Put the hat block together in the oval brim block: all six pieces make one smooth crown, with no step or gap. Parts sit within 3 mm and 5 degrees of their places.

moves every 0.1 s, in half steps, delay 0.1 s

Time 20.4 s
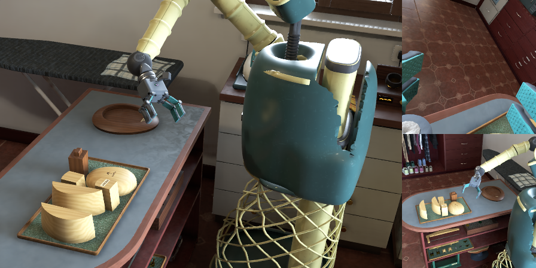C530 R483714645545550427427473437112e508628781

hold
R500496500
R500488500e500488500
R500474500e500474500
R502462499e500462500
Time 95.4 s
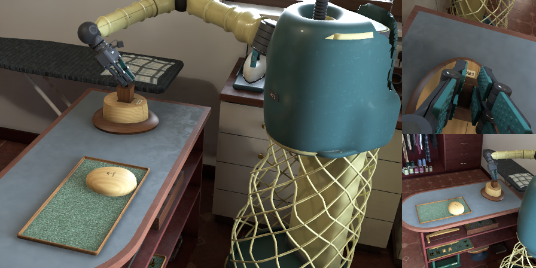C530 R438733757563576486475504403017e490672845

R500556500
R500548497
R500536497
R502522499
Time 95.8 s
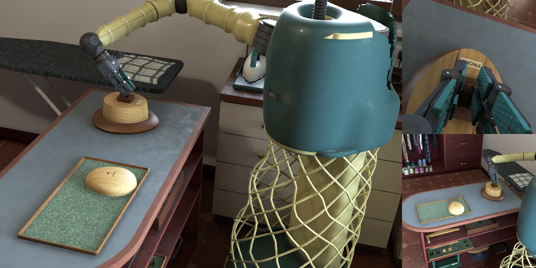C530 R438745757563576485475502403017e489673844

R502514499
R500506500
hold
hold
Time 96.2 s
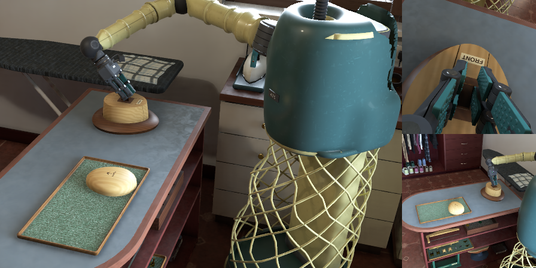C530 R438747757563576485475502403017e489673844

R500504500500500500521
R500502500
hold
R502498499
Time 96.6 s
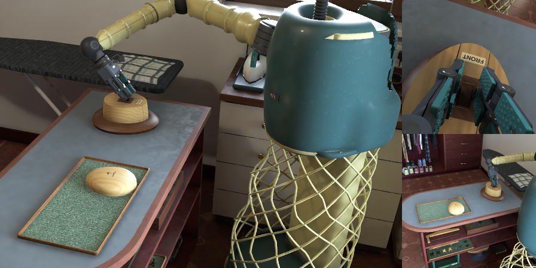C530 R438747757563576485475501403039e489674844

hold
hold
hold
R497492500
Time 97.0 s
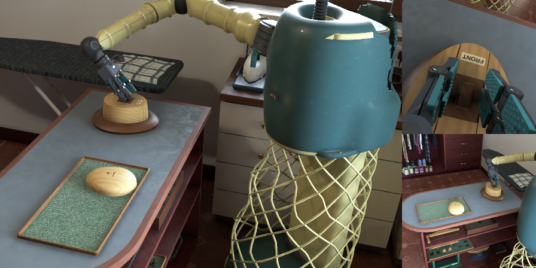C530 R438747757563576485475502403038e489674844

R494484499
R492472496501502502500
R488466491501506502500
R488466474502514506500
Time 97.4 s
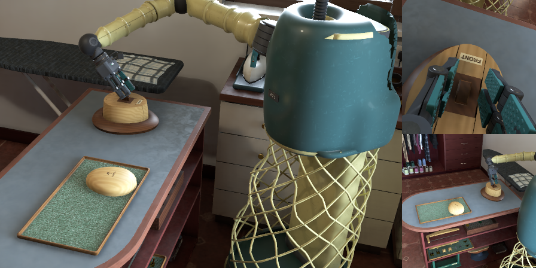C530 R435741756562577483472502404038e489673844

R492474453504524509503
R500490427506534515500
R507506407510544520500
R514518392513552520500
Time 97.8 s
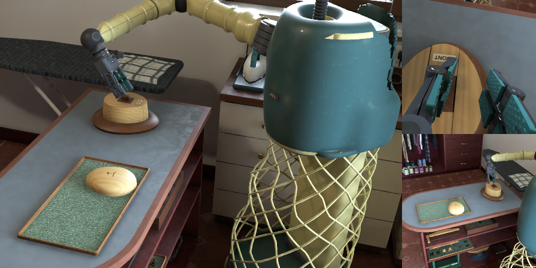C530 R435741740546585474447503415041e488671844

R515526384514556522500e486500488
R515530384516556521500e475494474
R515532384517558520504e463482461
R515528384520558517500e448476441
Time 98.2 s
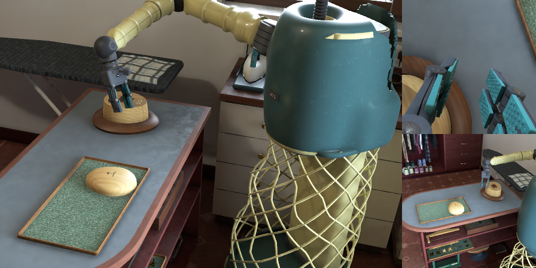C530 R438747718524593472420503440041e482669837

R518526384521556514506
R518530384521556512500
R518530384523556510500
R517528387523554508500e424464362
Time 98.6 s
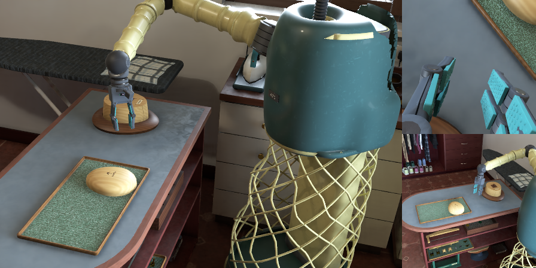C530 R442753694506598482402502478047e467661816

R516526392524552505500e430472355
R515524404521546504500
R514522419517540502503
R509514443513530500500
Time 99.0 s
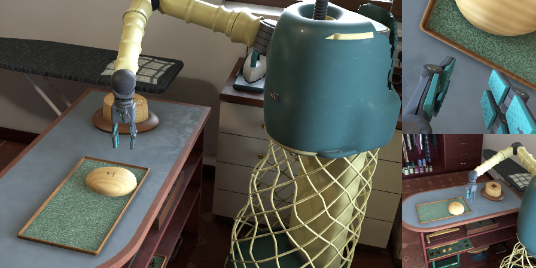C530 R445759672500600498401500516050e455655787

R505508464507518500500
R502502483503508500500
R502500493
hold
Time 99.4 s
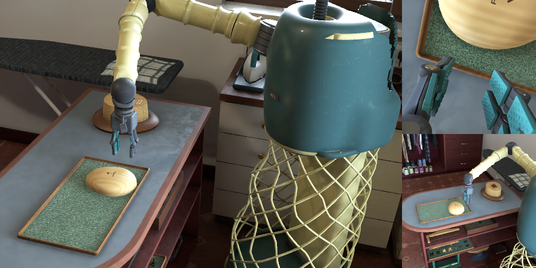C530 R446759668500600501402500521050e453654779

hold
hold
hold
R501500502
R501502502
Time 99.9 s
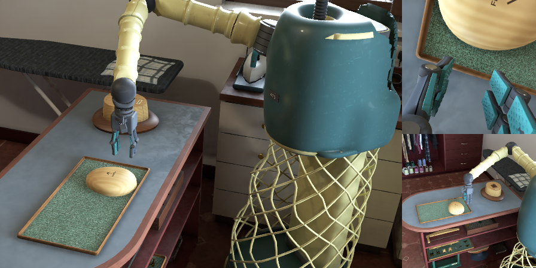C530 R446759668500600500402500521050e453654779

hold
R500500500
hold
hold
R500512497
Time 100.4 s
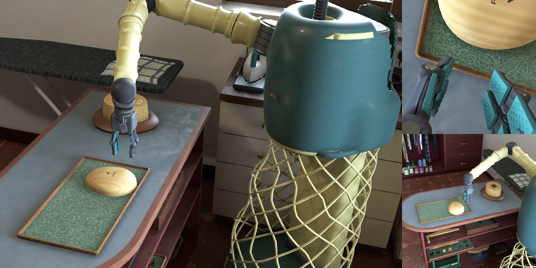C530 R446760669500600500402500521050e453654779

R498528494
R497544490
R495550484
R494536475
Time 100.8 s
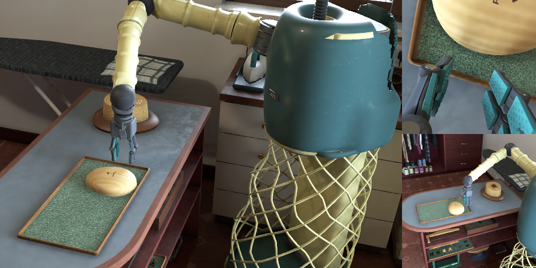C530 R445769666500600501402500521050e451658775

R492518466
R487504452500502500500
R485500441
R482500433
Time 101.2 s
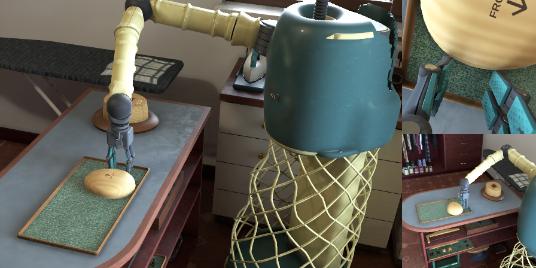C530 R442770657501600501402500522050e449660765

R481500432e492514443
R480498430e494514442
R480498427
R480500427
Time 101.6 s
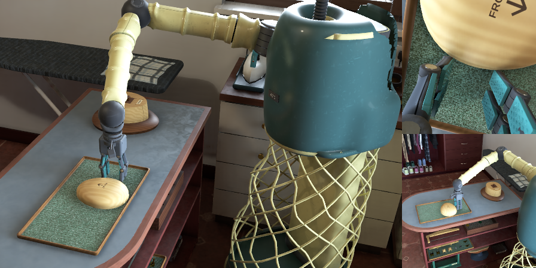C530 R438770640501600501402501522050e448662751

R481500429
R481500432
R480500430
R480500430
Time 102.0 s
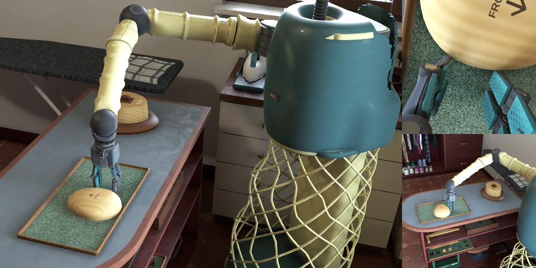C530 R434770625501600501402501522050e448664736

R481500429
R481498429
R480500430
R481500434
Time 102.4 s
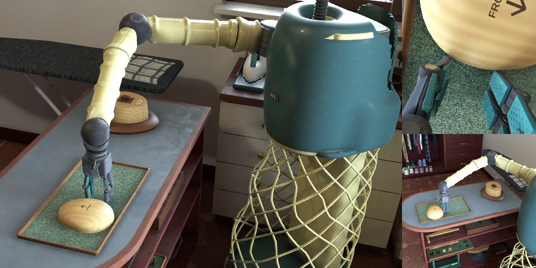C530 R430770612501600501402501522050e450668722

R483500440
R487498452
R492498466
R494500479
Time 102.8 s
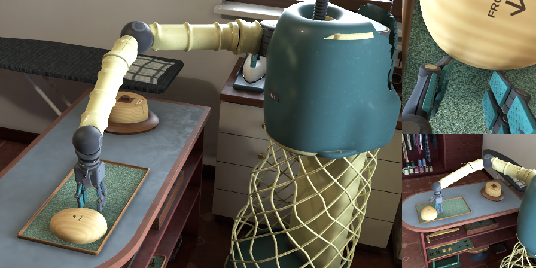C530 R427770601501600501402501522050e453670712

R496500488
hold
hold
hold
R502496503
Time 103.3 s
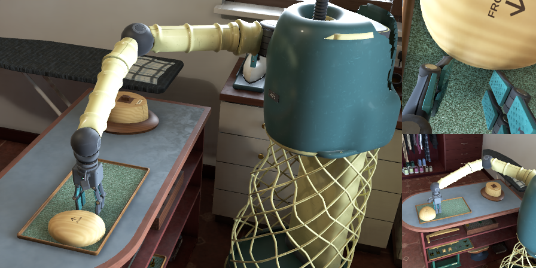C530 R426770600500600501402500522050e453671710

R502492506500504500495
R503488508500514500500
R506486508500526500489
R508486507500540500500
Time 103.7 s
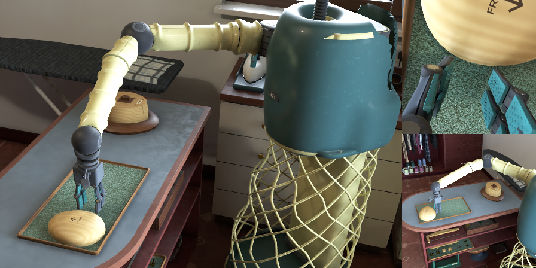C530 R427768601500600501404500529042e453669712

R508484504500550500492
R507484500500558500500
R506486498500562500492
R508490497500562500500
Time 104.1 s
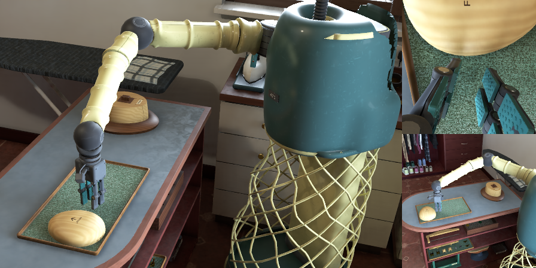C530 R429765602500600500426500567023e453665712

R508488497500564500492
R508488497500564500500
R508488497500562500494
R508490497500562500500
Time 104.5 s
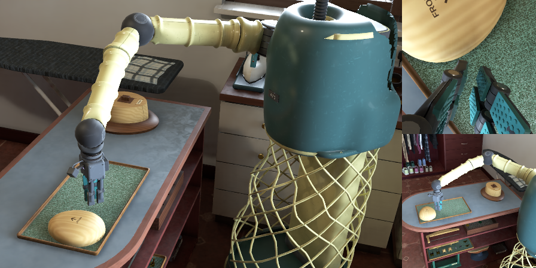C530 R430763601500600500465500594008e454661711

R505488496500560500492
R505488496500554500500
R505492496500544500500
R504496499500530500500
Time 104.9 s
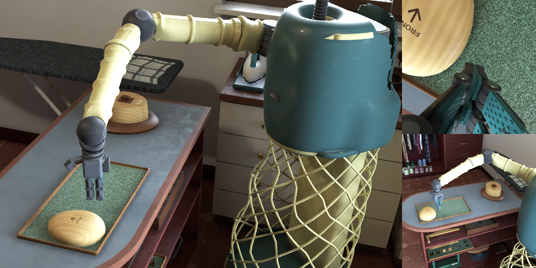C530 R431761601500600500501500600000e455657710

R503496500500520500500
hold
hold
hold
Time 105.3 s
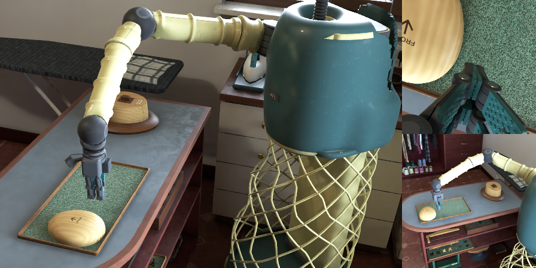C530 R431760601500600500513500599000e455656710

Re497510502
Re491530512
R500500500e488546517
Re486560521
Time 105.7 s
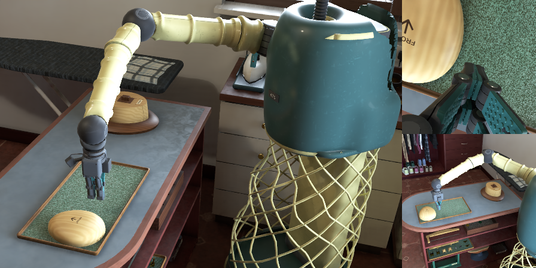C530 R432760601500600500513500599000e453662712

Re487560520
Re490558517
Re492560513
Re492562513
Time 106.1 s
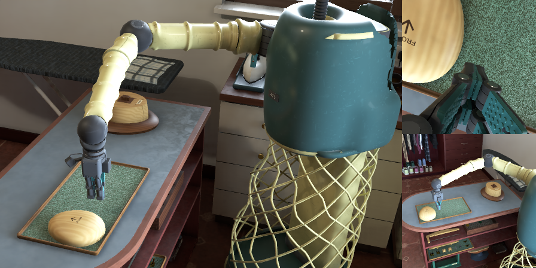C530 R432760601500600500513500599000e451675717

Re497562510
Re500564507
Re502578509
Re503608510
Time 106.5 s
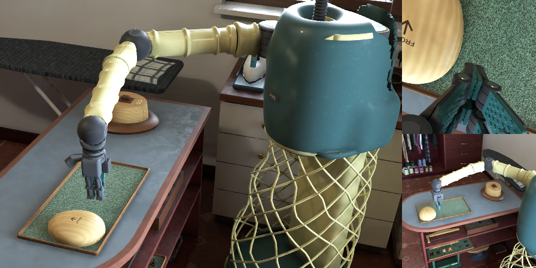C530 R431760601500600500513500599000e451685718

R498512504e505582504
R499520498501502502500e506542498
R505538494503504500500e507530490
R504554489502504499500e509532486
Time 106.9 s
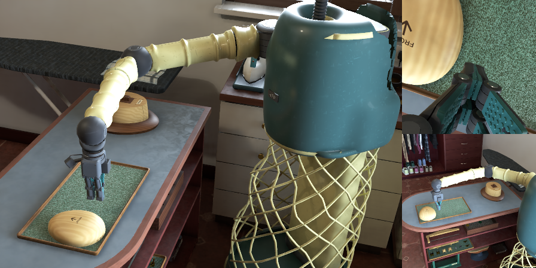C530 R432763601500600500514500599000e452697718

R502564489500504500500
R500548483501504502500
R497522480
R498508481
